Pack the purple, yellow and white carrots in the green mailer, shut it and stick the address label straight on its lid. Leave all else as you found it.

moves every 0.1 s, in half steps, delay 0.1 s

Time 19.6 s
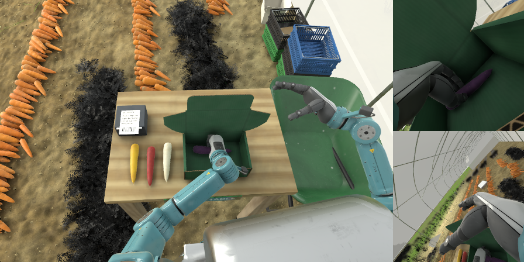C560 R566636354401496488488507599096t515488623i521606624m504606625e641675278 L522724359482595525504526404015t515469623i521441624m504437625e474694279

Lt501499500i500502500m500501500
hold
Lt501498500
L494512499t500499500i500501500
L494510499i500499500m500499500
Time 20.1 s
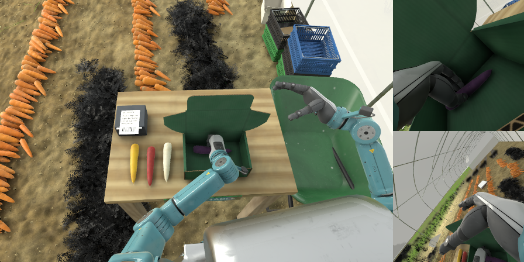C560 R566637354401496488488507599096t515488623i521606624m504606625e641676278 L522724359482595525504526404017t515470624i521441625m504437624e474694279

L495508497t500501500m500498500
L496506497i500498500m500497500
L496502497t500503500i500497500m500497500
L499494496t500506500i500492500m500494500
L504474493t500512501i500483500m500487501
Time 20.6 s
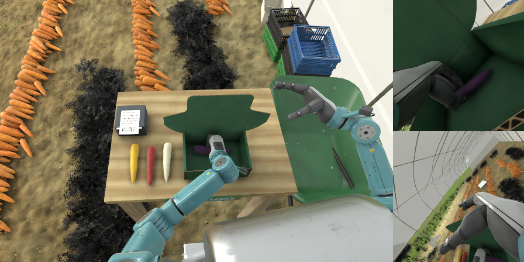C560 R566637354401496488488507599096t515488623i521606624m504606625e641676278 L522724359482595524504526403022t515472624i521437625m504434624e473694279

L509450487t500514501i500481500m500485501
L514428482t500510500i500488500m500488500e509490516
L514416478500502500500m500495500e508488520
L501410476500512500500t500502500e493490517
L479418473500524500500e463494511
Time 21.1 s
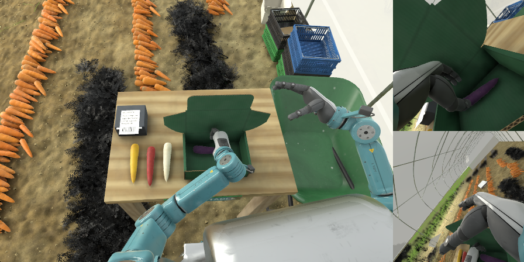C560 R566637354401496488488507599096t515488623i521606624m504606625e641676278 L524708354483595525503526403053t515486624i521419625m504418625e475692281

L442446476498544500500
L412478483498562500500
L395494485500570500500
L393498483500570500500
L395500483498572498500
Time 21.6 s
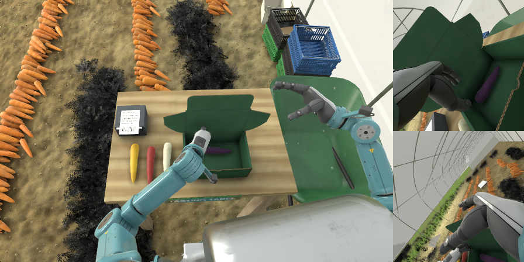C560 R566637354401496488488507599096t515488623i521606624m504606625e641676278 L506698349495595530458525413053t515487625i521419625m504419625e448690278

L395502485496572497500
L394500489498566498500
L396502492498560498500e413418464
L393510497498556498500e451446472
L385518502498552498500e474470485
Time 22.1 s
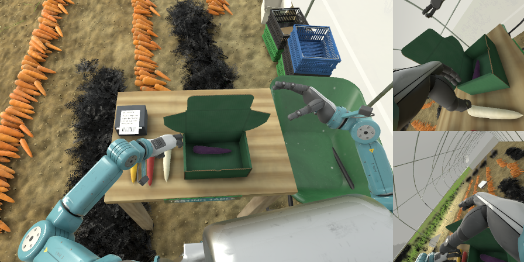C560 R566637354401496488488507599096t515488623i521606624m504606625e641676278 L480699345513596526416524452053t515487625i521419625m504419625e412669266

L385528504501546496500
L391536505500538498500
L397538506500530498500
L403538507500526500500
L419534506500520502500
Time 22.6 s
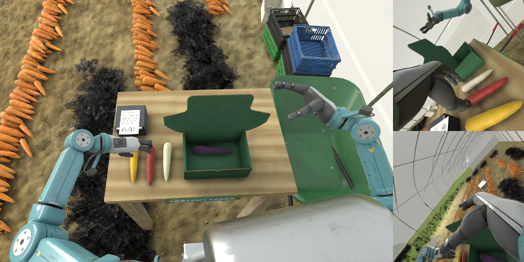C560 R566637354401496488488507599096t515488623i521606624m504606625e641676278 L451707346524595519405527485053t515487625i521419625m504419625e410666266

L442526505498516502500
L467516502498510502500
L487506502
hold
hold
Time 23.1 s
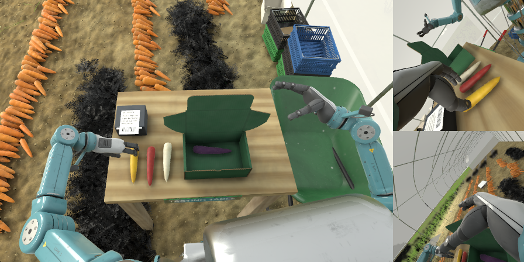C560 R566637354401496488488507599096t515488623i521606624m504606625e641676278 L441711347525595516404527494053t515487625i521419625m504419625e413666272

L505522503t500498500i500501500m500501500
L509542508t500495500i500505500m500505500
L512552511t500495500
L510548510500498500500t500495500i500505500m500505500
L511544508t500496500i500505500m500505500
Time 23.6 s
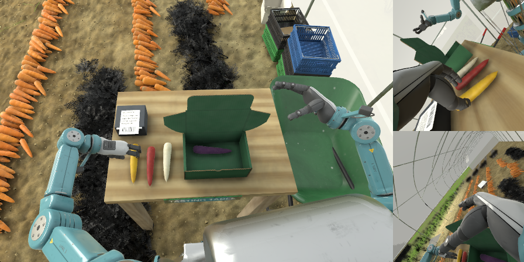C560 R566637354401496488488507599096t515488623i521606624m504606625e641676278 L442720348525595516404526494045t515483625i521423625m504423625e416668274

L509538506t500496500i500505500m500505500
L507526505t500496500i500505500m500505500
L505516503t500495500i500505500m500505500
Lt500495500i500505500m500505500
L500502500t500495500i500505500m500505500
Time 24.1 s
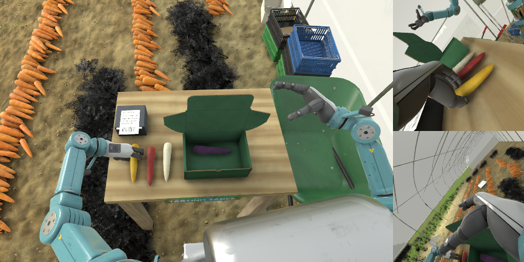C560 R566637354401496488488507599096t515488623i521606624m504606625e641676278 L444727350525595516404526493031t515477625i521431625m504431625e420671277

Lt500495500i500505500m500505500
Lt500500499i500505500m500499500
Lt500495499i500502500m500501500
L500500500t500489497i500505498m500503499
L500494500t501482496i499508497m500505498
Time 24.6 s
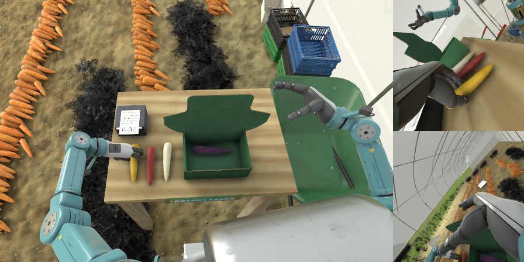C560 R566637354401496488488507599096t515488623i521606624m504606625e641676278 L444727350525595516404526493027t515475625i521435626m504433626e420671277

L509474498500492502500i499509497m500506498
L521450496499482504500i499510497e465486458
L540432492497466505500e452478442
L559426489495454505500
L572424486493446507500
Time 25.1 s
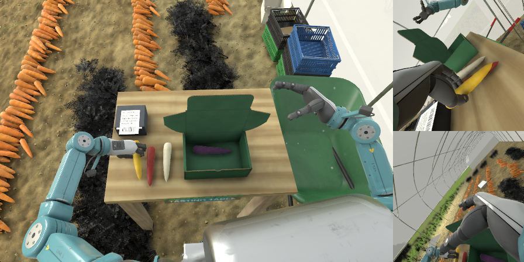C560 R566637354401496488488507599096t515488623i521606624m504606625e641675278 L450716349518597518406522476024t515473624i521435625m504433625e414669269

L576424487493444507500
L582432486493446505500e487484491
L592444490493446503500e516520513
L599456495493446505500e543548539
L608472501495444505500
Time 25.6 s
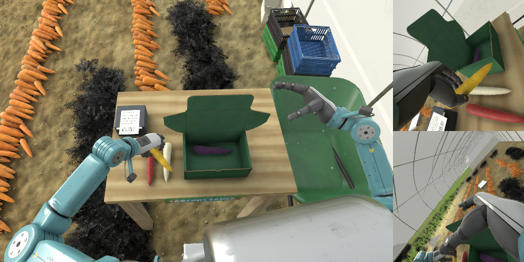C560 R566637354401496488488507599096t515488623i521606624m504606625e641676278 L471700345503598517427514433024t515473624i521435625m504433625e409665263

L615488504495444505500
L619496505495446505500
L619500505495448507500e634542588
L619502505495448507500e643526581
L617504507495450507500e650514568
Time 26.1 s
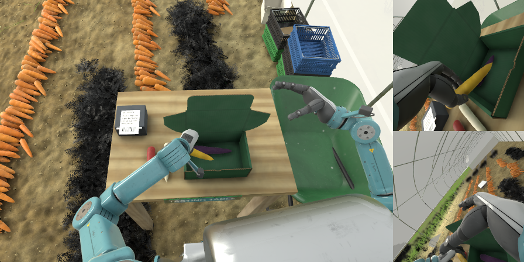C560 R566637354401496488488507599096t515488623i521606624m504606625e641676278 L501698346490599510467506406024t515473624i521435625m504433625e435680283

L609504503495454507500e647504552
L595502503497460505500e630494536
L573500502497470504500e598490521
L549500501498480502500e565490513
L522502500500490502500
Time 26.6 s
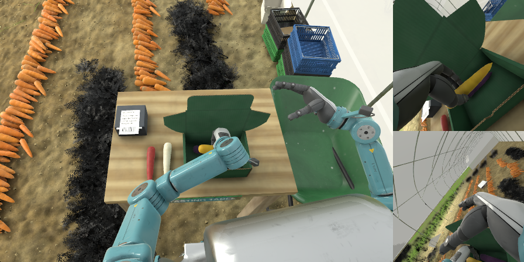C560 R566637354401496488488507599096t515488623i521606624m504606625e641676278 L525698347483599501502501400024t515473624i521435625m504433625e470681296

L506500499
hold
hold
L496524501
L492550500
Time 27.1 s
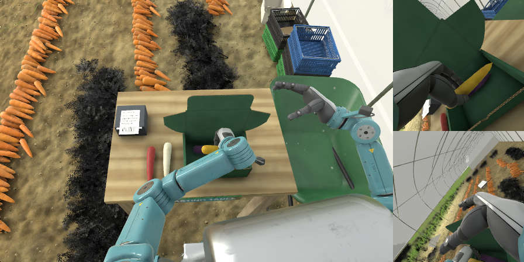C560 R566637354401496488488507599096t515488623i521606624m504606625e641676278 L527699347483598501505502400024t515473624i521435625m504433625e474680296

L485572501
L484580501
L484582499
L486576499
L490560500
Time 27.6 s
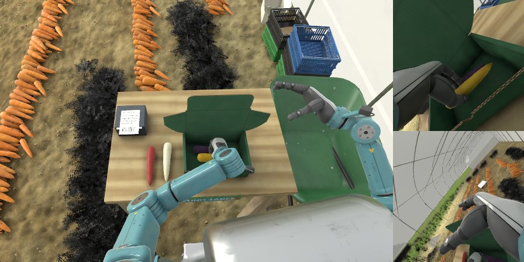C560 R566637354401496488488507599096t515488623i521606624m504606625e641676278 L523718347482598501505501400024t515473624i521435625m504433625e469686290

L494542501
L498520500
L498506500
hold
hold
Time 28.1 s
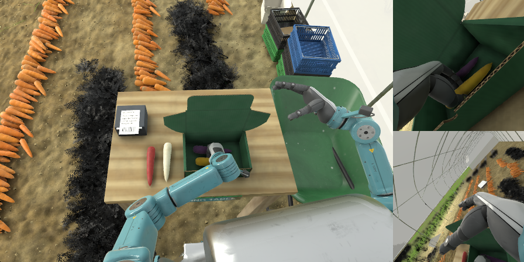C560 R566637354401496488488507599096t515488623i521606624m504606625e641676278 L522726347483598501505502400024t515473624i521435625m504433625e467689286

L502498500t500488497i500507498m500505498
L502496500t500496499i500503499m500502499e499494506
Lt500501500i500499500m500499500
L500494500t500501500i500499500
L500492500t500501500i500498500m500498500
L502486500t500502500i500498500m500497500
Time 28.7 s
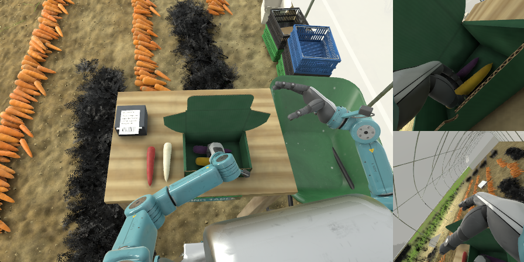C560 R566637354401496488488507599096t515488623i521606624m504606625e641676278 L522725347483598501505502400028t515475625i521433625m504432625e467688287

L506466499t500505500i500494500m500494500
L510444500t500510500i500489500m500490500
L515422499t500511500i500489500m500490500
L513408498500504500500i500492500
L491410496501522496500t500504500e477476526
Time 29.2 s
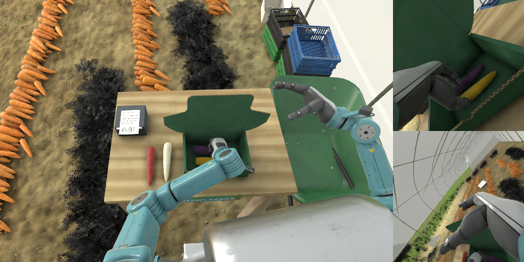C560 R566637354401496488488507599096t515488623i521606624m504606625e641676278 L524714347483598501504502400046t515484625i521423625m504422625e469685290

L463426493503542495500e426482512
L435458489505558493500e380492486
L419484486508570491500
L413498485508574489500
L411500486508574489500
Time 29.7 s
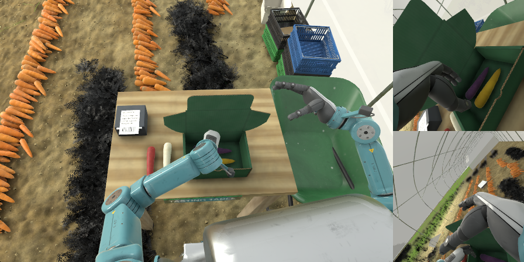C560 R566637354401496488488507599096t515488623i521606624m504606625e641676278 L513698345490599511465506407054t515488625i521419625m504419625e448681290

L411502486506576489500
L413502489506576489500
L415508497506570489500
L417516506506564489500
L419532517506562491500
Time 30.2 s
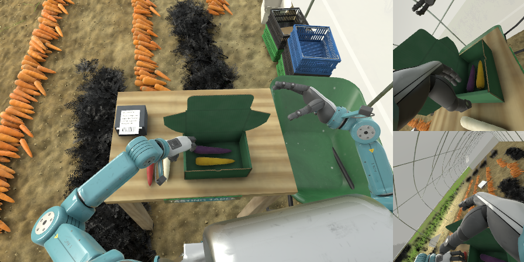C560 R566637354401496488488507599096t515488623i521606624m504606625e641676278 L491699342509598518415517450054t515488625i521419625m504419625e415668274

L423550530508562491500
L437554532508552491500
L456546528505540493500
L475530515503524496500
L491512506
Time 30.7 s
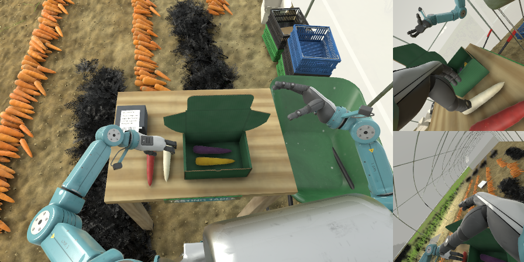C560 R566637354401496488488507599096t515488623i521606624m504606625e641676278 L474710348525596515403526496054t515488625i521419625m504419625e417668276

hold
hold
L500504500t500498500i500501500m500501500
L505522503t500494500i500505500m500505500
L509540506
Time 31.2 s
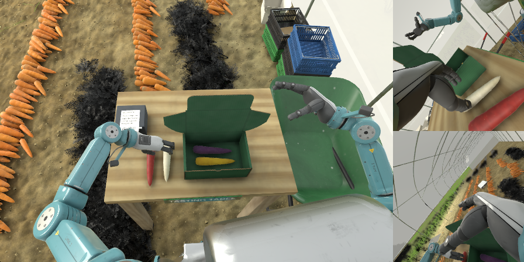C560 R566637354401496488488507599096t515488623i521606624m504606625e641676278 L473711349526595515403526500053t515487625i521419625m504419625e418668278

L513550509t500495500i500505500m500505500
L513550509t500496500i500505500m500505500
L513544507500502500500t500496500i500505500m500505500
L509536506t500496500i500505500m500505500
L507526505t500495500i500505500m500505500
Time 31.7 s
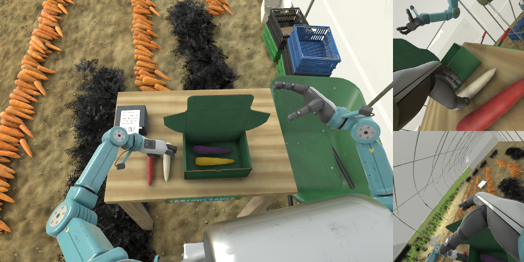C560 R566637354401496488488507599096t515488623i521606624m504606625e641676279 L476723351526595514404526500038t515480625i521427625m504427625e424673280

L504516503t500495500i500505500m500505500
Lt500495500i500505500m500505500
L500502500t500501500i500505500m500505500
Li500505500m500500499
Lt500492498i500503499m500502499
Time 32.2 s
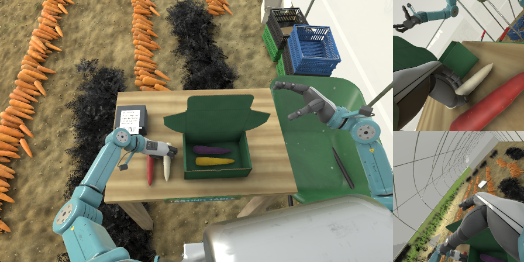C560 R566637354401496488488507599096t515488623i521606624m504606625e641676278 L477727351526595514404526501027t515476625i521435626m504434626e426674281

Lt501485497i500505498m500503499
L500500500t501480495i500508497m500505498
L500494498t501483496m501506498
L501468494500494500500i499510497m501507498
L500436490502488502500
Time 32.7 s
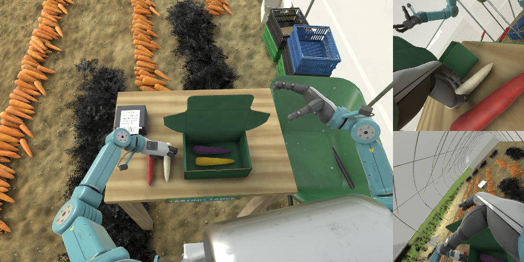C560 R566637354401496488488507599096t515488623i521606624m504606625e641676278 L477726351526596514403526500024t515473624i521435625m504433625e426674281

L502404480501480504500
L508390471501470506500e436450461
L528402473500456508500
L551422480498446508500
L571448490498440508500e507506505
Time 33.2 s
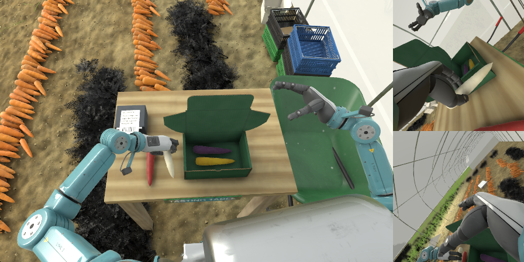C560 R566637354401496488488507599096t515488623i521606624m504606625e641676278 L480702346514597521406520473024t515474625i521435625m504434625e413665272

L581472502500436510500e543540529
L589490512502430511500
L595498517504426511500
L598502519504424511500
L600502520502424513500
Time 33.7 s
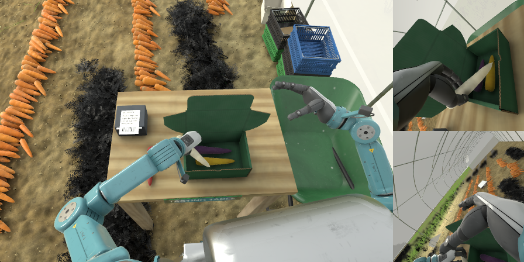C560 R566637354401496488488507599096t515488623i521606624m504606625e641676278 L502697347491597524436513424024t515474625i521435625m504434625e427674281

L600504518502424513500
L600504518501424515500
L591504514500432512500
L573504510500446510500e626466533
L547504507500466508500e574462527
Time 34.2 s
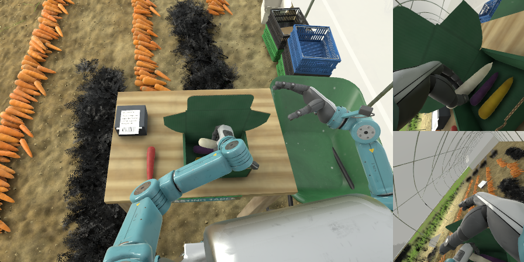C560 R566637354401496488488507599096t515488623i521606624m504606625e641676278 L526698351470595511494510401024t515474625i521435625m504434625e471680296

L520502504501484504500
hold
hold
hold
L493520503e485500503
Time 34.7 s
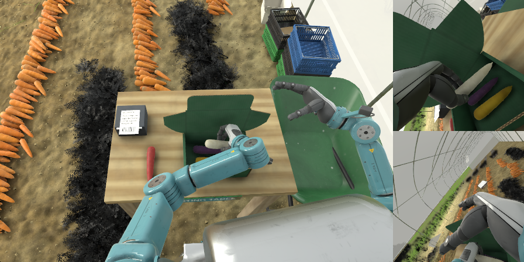C560 R566637354401496488488507599096t515488623i521606624m504606625e641676278 L530698352466594508505510401024t515474625i521435625m504434625e481675299

L485540503e473502503
L475560505e469512494
L475568505e471520484
L475568505
L476560506
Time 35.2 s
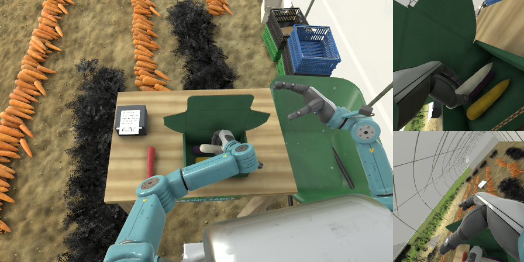C560 R566637354401496488488507599096t515488623i521606624m504606625e641675278 L525712353466594508505510401024t515474625i521435625m504434625e475677298

L483548505
L487532504
L494516501
hold
hold
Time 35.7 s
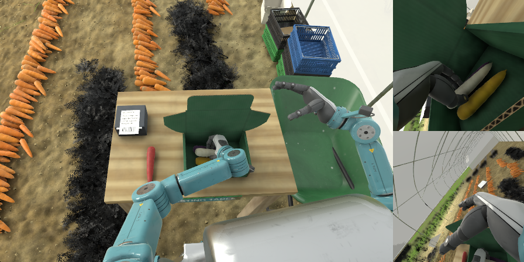C560 R566637354401496488488507599096t515488623i521606624m504606625e641675278 L521721354466594508505510401024t515474625i521435625m504434626e472681295

hold
hold
R500496498497500504500
R503490496490498510500
R505484495484496517500e505498497
R507478493477494526500e509496494 Lt502484496m500507497
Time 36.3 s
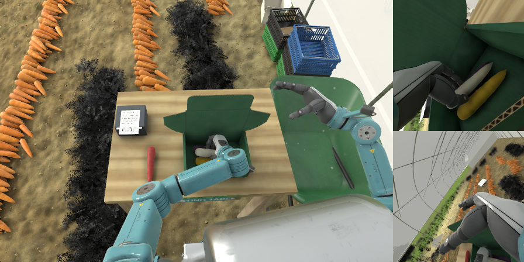C560 R566635354401491488487511598096t515488623i521606624m504606625e641676278 L521721354466594508505510401024t515474625i521435625m504434626e472681295

R510472492471494533500e510496492
R514464491464492540500e510496490
R520460494457488544500e510494490
R527458495449486551500e513492488
R533456500442484558500e513492484
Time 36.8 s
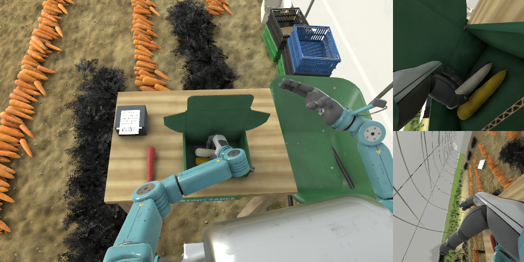C560 R570625352412454489471535589096t515488623i521606624m504606625e644674276 L521721354466594508505510401024t515474625i521435625m504434625e472681295

R538456503435482562500e515490485
R543460509430478566500e515490485
R548468516425474571500e518488483
R553474523418472575500
R556486527413470577500
